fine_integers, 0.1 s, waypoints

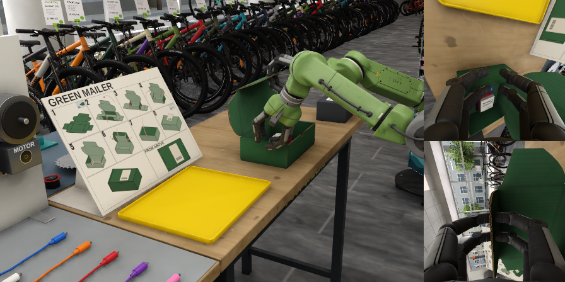R 590 -45 1064, 99 -3 -16, -16 1 -99, 0, tips 19 -8 129, 18 7 130, -18 7 129, -18 -8 130. L 522 129 927, 51 -18 -84, 86 9 50, 16, tips 19 16 147, 18 -16 146, -18 -13 146, -18 15 146. Base. Camera 51 1203 1341, 49 -81 -34, -86 -50 -4
59018,-4503,106359,-13068,13528,-11486,0,1852,-842,12931,1842,697,13021,-1842,726,12906,-1842,-778,13013,52216,12896,92670,18058,18756,3097,1564,1854,1582,14669,1842,-1582,14636,-1842,-1318,14612,-1842,1549,14640,0,0,0

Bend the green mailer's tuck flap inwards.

59190,-4535,105504,-11268,11641,-12732,75,1847,242,12123,1842,-1345,11416,-1842,-1271,11538,-1842,1331,11534,52124,12832,92040,18142,18848,3116,1587,1854,1579,14673,1842,-1614,14647,-1842,-3557,15005,-1842,1580,14651,-2,-1,2
